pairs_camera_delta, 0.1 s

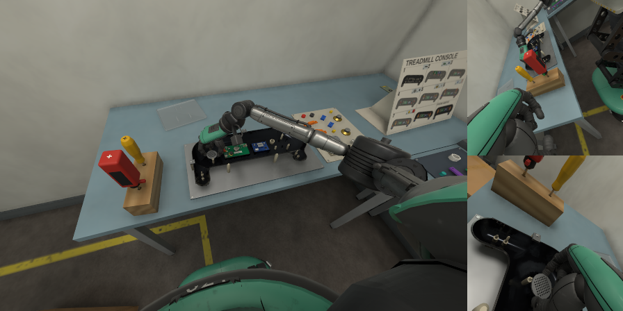R -84 -6 629, -4 62 79, -100 -3 -3, 22, tips 15 20 125, 15 70 126, 7 44 64, -10 42 57, -22 41 52. L -528 98 279, -2 62 78, -87 38 -32, 16, tips 17 -25 107, 17 -68 108, 6 -43 74, -10 -41 66, -21 -39 59. Base. Head -15 47. Camera 515, 2 -62 -79

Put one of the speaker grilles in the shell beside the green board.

R: position x=+0 y=+1 z=+2 rotation rx=+0.1 ry=+0.0 rz=+0.0 grip=-15 thumb thumb_x=+1 thumb_y=+8 thumb_z=-1 index index_x=+1 index_y=-7 index_z=-1 middle middle_x=+0 middle_y=+0 middle_z=+0 ring ring_x=+0 ring_y=-1 ring_z=+0 little little_x=+0 little_y=+0 little_z=+0 | L: position x=+0 y=+0 z=+0 grip=-1 thumb thumb_x=+0 thumb_y=+0 thumb_z=+0 index index_x=+0 index_y=+0 index_z=+0 middle middle_x=+0 middle_y=+0 middle_z=+0 ring ring_x=+0 ring_y=+0 ring_z=+0 little little_x=+0 little_y=+0 little_z=+0 | base forward=+0 left=+0 turn_left=+0.0
